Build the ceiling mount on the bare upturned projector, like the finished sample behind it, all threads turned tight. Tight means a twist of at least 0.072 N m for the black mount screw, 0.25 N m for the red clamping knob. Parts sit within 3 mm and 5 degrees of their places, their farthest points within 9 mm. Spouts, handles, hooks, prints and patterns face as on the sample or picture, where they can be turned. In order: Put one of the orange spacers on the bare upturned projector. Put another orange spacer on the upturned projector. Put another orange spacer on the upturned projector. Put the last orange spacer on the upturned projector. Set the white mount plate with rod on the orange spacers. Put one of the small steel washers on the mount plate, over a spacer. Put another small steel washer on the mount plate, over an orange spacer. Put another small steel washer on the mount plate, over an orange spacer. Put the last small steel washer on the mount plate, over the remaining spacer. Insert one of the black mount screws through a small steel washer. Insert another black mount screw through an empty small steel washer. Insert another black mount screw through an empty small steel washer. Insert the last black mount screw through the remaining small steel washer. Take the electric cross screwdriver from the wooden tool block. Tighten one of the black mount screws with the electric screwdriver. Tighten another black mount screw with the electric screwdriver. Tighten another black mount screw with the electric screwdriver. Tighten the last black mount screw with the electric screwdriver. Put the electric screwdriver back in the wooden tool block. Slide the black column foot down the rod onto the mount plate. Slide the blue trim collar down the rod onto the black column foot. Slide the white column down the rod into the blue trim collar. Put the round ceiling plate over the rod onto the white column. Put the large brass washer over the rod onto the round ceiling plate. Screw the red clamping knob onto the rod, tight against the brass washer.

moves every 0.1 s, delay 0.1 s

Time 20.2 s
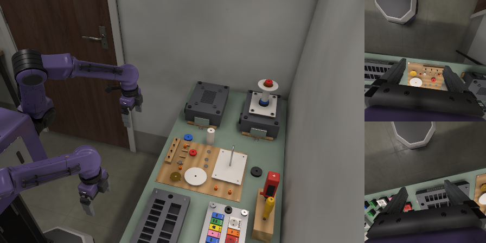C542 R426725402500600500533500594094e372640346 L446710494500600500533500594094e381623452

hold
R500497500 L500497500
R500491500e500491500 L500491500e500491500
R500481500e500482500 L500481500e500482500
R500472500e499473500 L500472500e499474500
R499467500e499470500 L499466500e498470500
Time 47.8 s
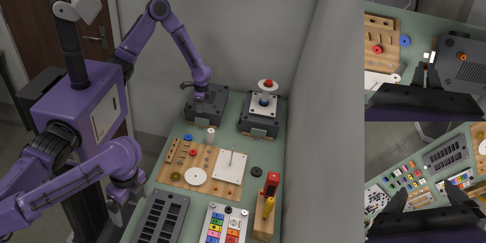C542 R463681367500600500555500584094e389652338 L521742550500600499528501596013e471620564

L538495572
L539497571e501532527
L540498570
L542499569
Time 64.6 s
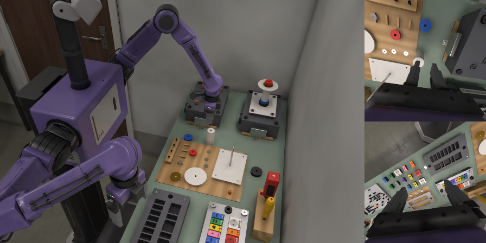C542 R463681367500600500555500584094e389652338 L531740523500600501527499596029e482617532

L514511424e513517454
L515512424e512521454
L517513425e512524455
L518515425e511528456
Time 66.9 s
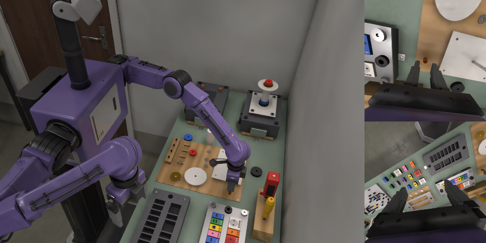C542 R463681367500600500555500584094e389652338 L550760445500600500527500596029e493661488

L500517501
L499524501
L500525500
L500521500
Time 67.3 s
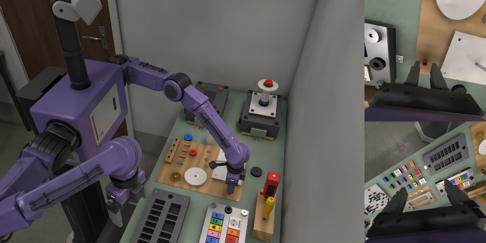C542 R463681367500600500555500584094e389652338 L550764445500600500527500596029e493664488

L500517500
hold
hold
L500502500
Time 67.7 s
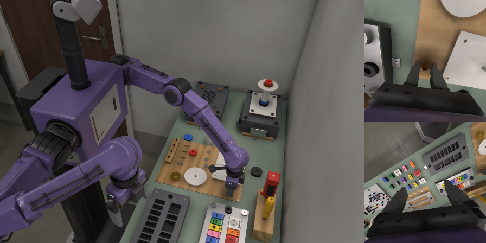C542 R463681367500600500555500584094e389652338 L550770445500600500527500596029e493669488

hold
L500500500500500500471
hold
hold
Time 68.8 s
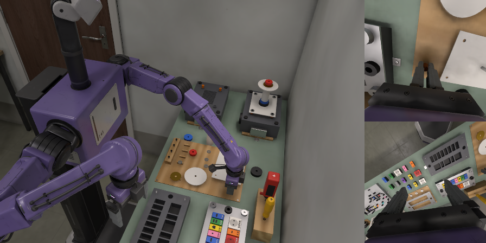C542 R463681367500600500555500584094e389652338 L550767445500600500527500596013e493667488

L486455551
L483460562
L481468570
L480475573
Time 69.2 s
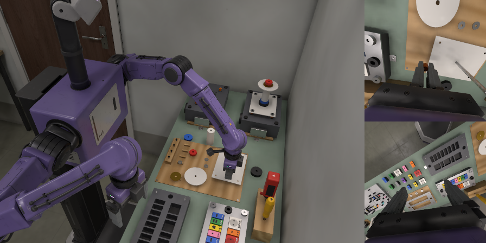C542 R463681367500600500555500584094e389652338 L547754457501600500527500596013e493646494

L481480575
L482484576
L484486578
L486488579
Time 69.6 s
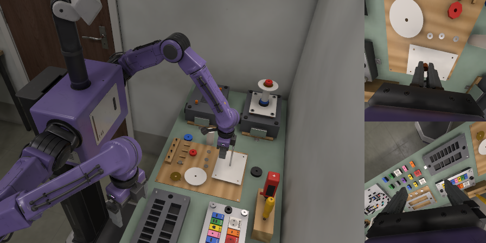C542 R463681367500600500555500584094e389652338 L542747479501600500527500596013e490631507

L489490580
L491492580
L494493580
L496494579
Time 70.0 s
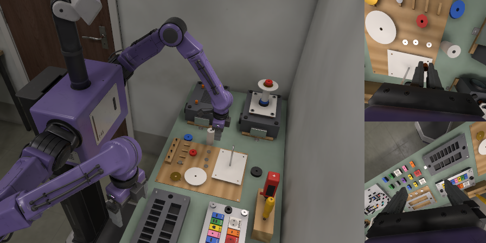C542 R463681367500600500555500584094e389652338 L539743503501600500527500596013e488623521

L499496579
L500497579
L502498580
L504499580
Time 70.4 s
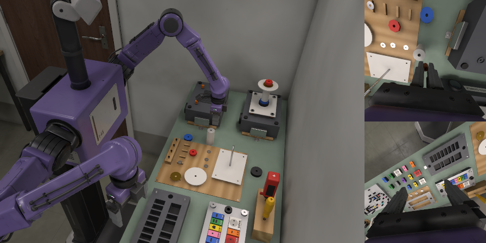C542 R463681367500600500555500584094e389652338 L538742527500600499527500596013e486621537

L505500580
L505500577
L504500567e492513538
L503500553e493512530
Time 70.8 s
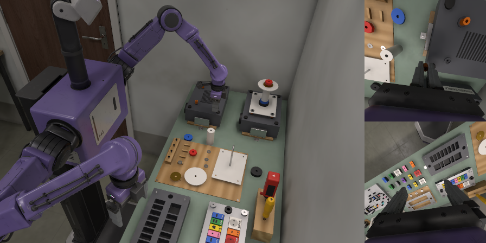C542 R463681367500600500555500584094e389652338 L540741551500600499527501596013e484624551

L502500534e495508520
hold
hold
hold
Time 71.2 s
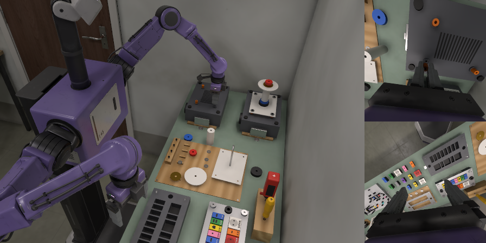C542 R463681368500600500555500584094e389652338 L541741565500600500527500596013e482627559

hold
hold
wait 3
L500507500
L501514500
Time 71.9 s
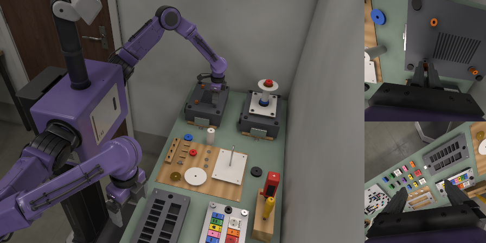C542 R463681367500600500555500584094e389652338 L541741565500600500527500596013e482627559

L501517500
L501515500
L500511500
L500508500
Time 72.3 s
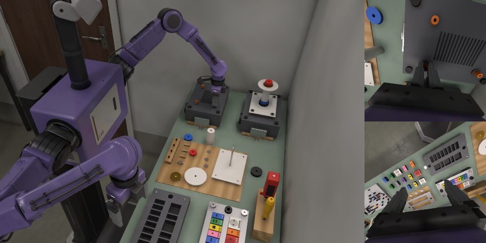C542 R463681367500600500555500584094e389652338 L541746565500600500527500596013e484629559

L499505500
hold
hold
L500503500
hold
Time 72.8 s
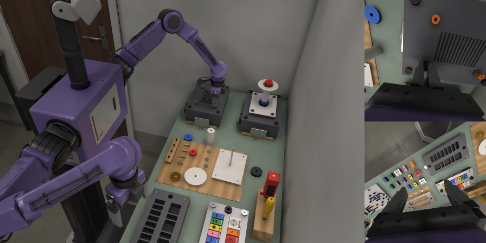C542 R463681367500600500555500584094e389652338 L541747565500600500527500596013e484630559

hold
L499501500
L499499500
L499498500
hold
L500499500
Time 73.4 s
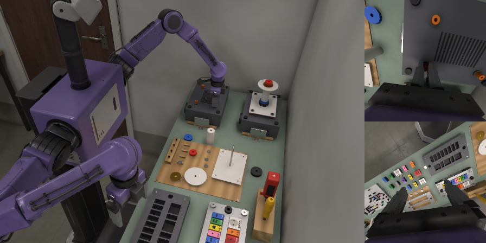C542 R463681367500600500555500584094e389652338 L541747565500600500527500596013e484630559

L500501500
L500503500
L500504500
hold
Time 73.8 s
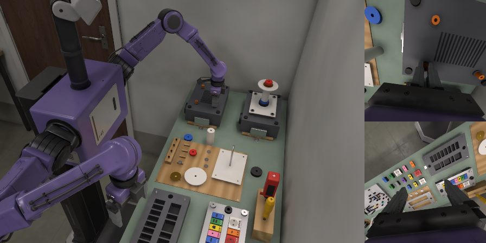C542 R463681367500600500555500584094e389652338 L541747565500600500527500596013e484630559

hold
hold
hold
L500500500500500500513
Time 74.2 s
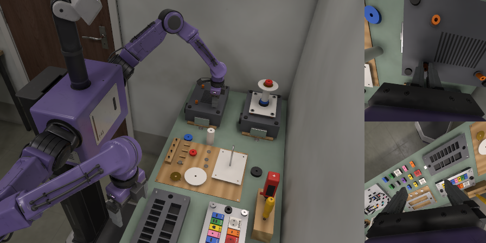C542 R463681367500600500555500584094e389652338 L541748565500600500527500596013e485631559

hold
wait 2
L500495498
L501486495
L503480483
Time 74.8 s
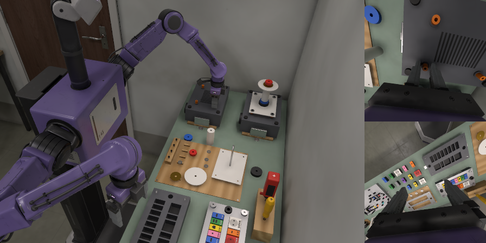C542 R463681367500600500555500584094e389652338 L541748565500600500527500596026e484630559

L505478465
L508480447500501500500
L510483435
L511486429
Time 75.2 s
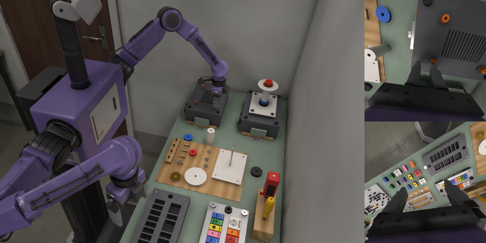C542 R463681368500600500555500584094e389652338 L542742557500600500527500596026e484626554

L511487427500501501500
L511488426500501500503
L511489425
L512489425500501500500
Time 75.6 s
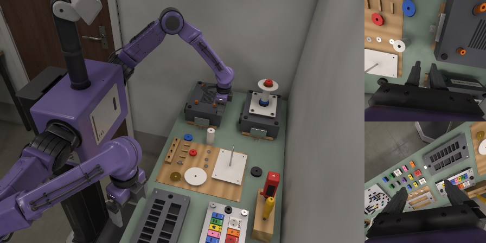C542 R463681367500600500555500584094e389652338 L545737536500600500528500596027e486623541

L512489425
L511489426499501500500
L511489426499501500500
L511489426
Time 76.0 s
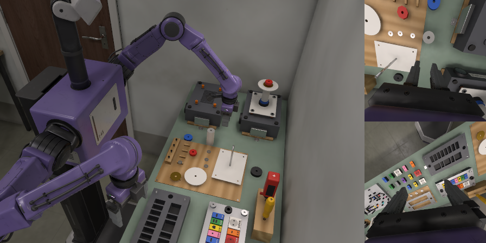C542 R463681367500600500555500584094e389652338 L549734513500600501529499596029e488623528

L511489427499501500500
L510490433
L508492444500501500500
L506495460500501500500
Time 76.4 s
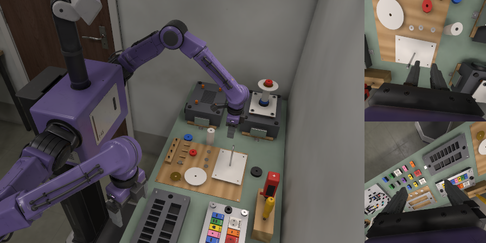C542 R463681367500600500555500584094e389652338 L552731491500600500530500595029e489626516

L503497477
hold
hold
hold
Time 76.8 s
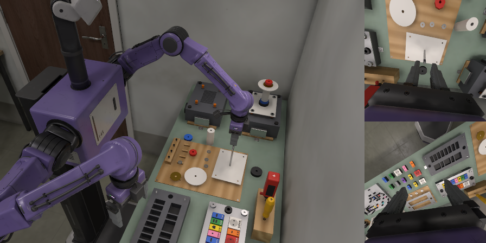C542 R463681367500600500555500584094e389652338 L554729481500600501531499595029e490628510

hold
hold
L500500500
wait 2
L500511500
L500523500
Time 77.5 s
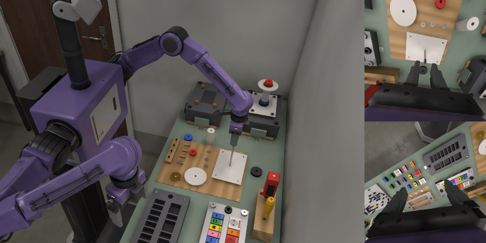C542 R463681367500600500555500584094e389652338 L554729481500600500531500595029e490628510

L500536500
L501542500
L500544500
L500542500
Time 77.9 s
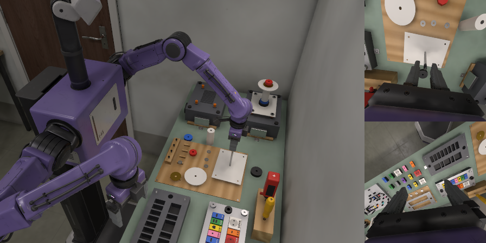C542 R463681367500600500555500584094e389652338 L554739481500600500531500595029e492633509

L500535500
L499526500
L500516500
hold
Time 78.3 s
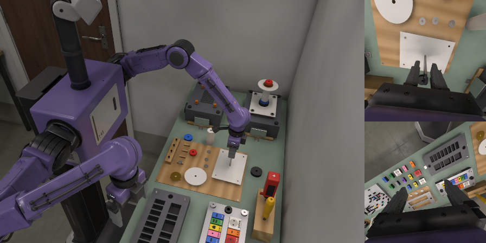C542 R463681367500600500555500584094e389652338 L554750481500600500531500595029e496640507

hold
hold
hold
L499500501500500500471
hold
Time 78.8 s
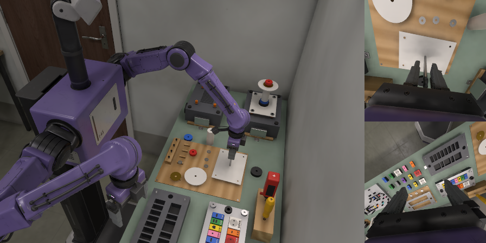C542 R463681367500600500555500584094e389652338 L554751481500600500531500595029e496641507

hold
L500500500
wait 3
L500489501
L500477503
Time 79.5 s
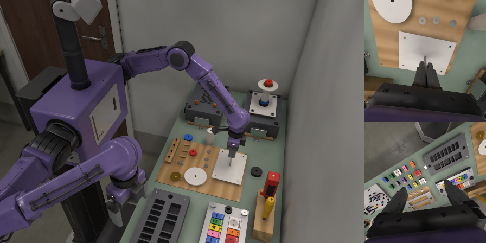C542 R463681367500600500555500584094e389652338 L554751481500600500531500595008e496641507

L500460511e491473515
L500449523
L499446538
L499451552
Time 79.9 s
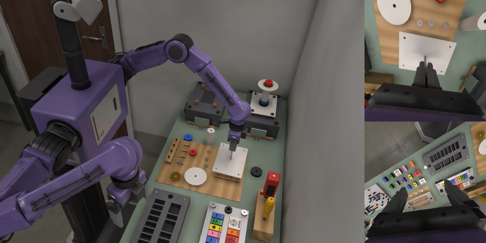C542 R463681367500600500555500584094e389652338 L554741484500600500531500595008e494635510

L499459562500499500500
L499466567
L498472571
L497476572500499500500
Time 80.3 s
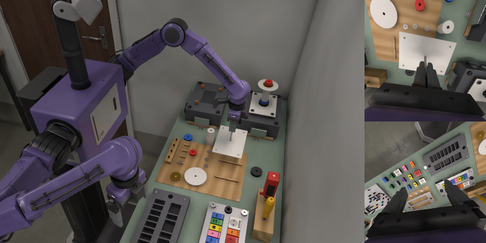C542 R463681367500600500555500584094e389652338 L554729502500600500530500595008e490625522

L495479573
L493481573
L490484573500499500500
L487486573
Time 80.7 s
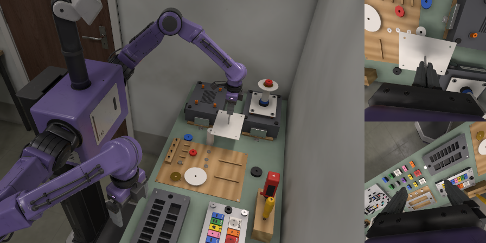C542 R463681367500600500555500584094e389652338 L553723525500600500530500596008e485620535

L484488573
L481490572
L478492571500499500500
L476494571
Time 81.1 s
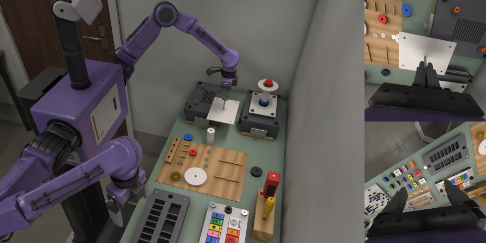C542 R463681367500600500555500584094e389652338 L549720547500600500529500596008e480618547

L474496570
L473499570
L472502569e477505535
L473506565e482506529
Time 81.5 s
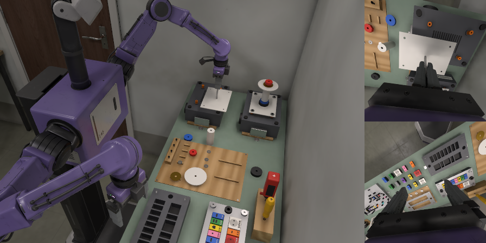C542 R463681367500600500555500584094e389652338 L541719568500600500528500596008e472617558

L477510554501499500500e490506519
L483513540e497506511
L489510524
hold
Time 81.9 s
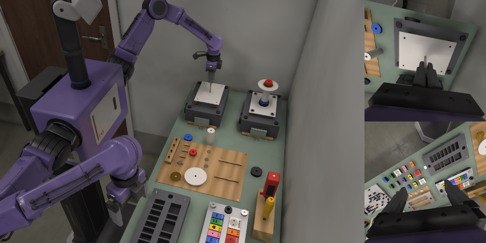C542 R463681368500600500555500584094e389652338 L535723585500600500528500596008e468619566

hold
hold
hold
hold
hold
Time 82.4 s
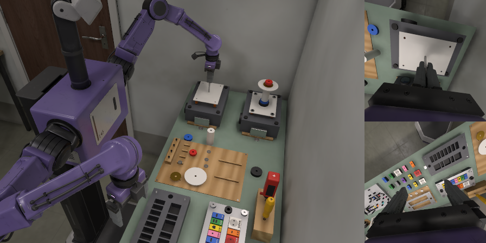C542 R463681368500600500555500584094e389652338 L534724587500600500527500596008e468620567

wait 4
L499497499
hold
hold
L499501499
L500504500
L500506500
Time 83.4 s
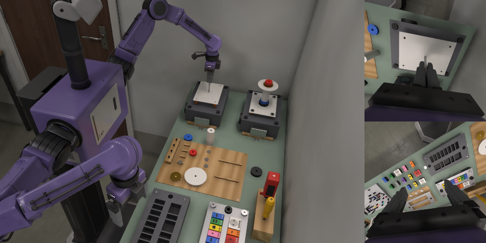C542 R463681367500600500555500584094e389652338 L534724587500600500527500596008e468620567

L500505500499500500500
L500503499
L499502499
hold
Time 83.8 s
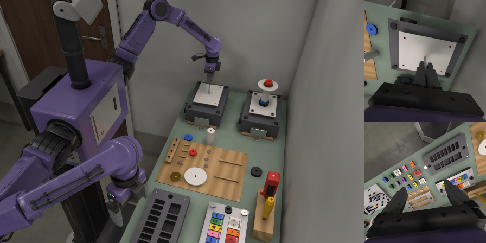C542 R463681368500600500555500584094e389652338 L534727587500600500527500596008e469621567

hold
hold
hold
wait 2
L499500500500500500522
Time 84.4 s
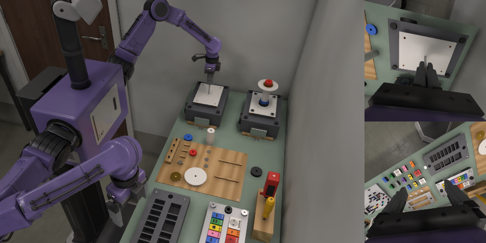C542 R463681367500600500555500584094e389652338 L534727587500600500527500596008e469621567

hold
hold
hold
L500494500500501500500
L500483500
